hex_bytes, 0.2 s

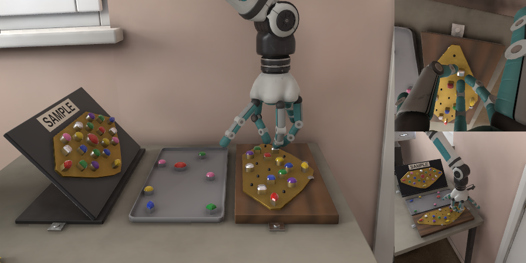R 151 309 855, 0 100 0, 64 0 -77, 20, tips 0 -20 147, 113 -36 129, 10 14 146, -9 14 146, -113 -37 129. Base. Camera 1100, -2 31 95, 100 5 0

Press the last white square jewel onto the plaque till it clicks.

7287097AF7F37FD842D578008287FE8008008007F27EE80A7FE7F3807800800800805802800
